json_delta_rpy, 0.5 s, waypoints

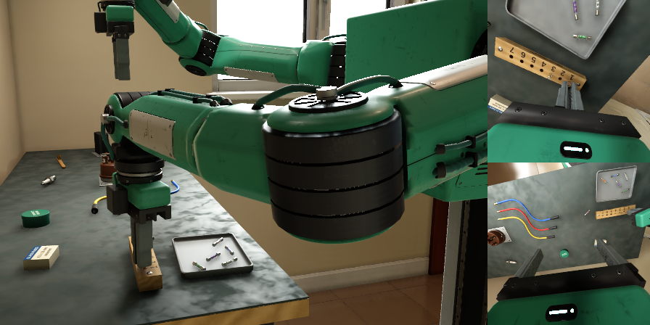R 564 -289 1107, 0 0 -100, 0 100 0, 110. L 568 2 842, 1 -4 -100, -26 96 -5, 5. Camera 625 683 1117, -30 -93 -20, -95 30 -1

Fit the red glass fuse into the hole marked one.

{"right": {"position": {"x": -0.4, "y": 0.3, "z": 0.6}, "rotation": {"roll": 0.0, "pitch": -0.1, "yaw": 0.0}}, "left": {"position": {"x": 0.0, "y": -1.8, "z": -5.9}, "rotation": {"roll": 2.2, "pitch": 0.5, "yaw": 0.0}, "grip": 0.00}}
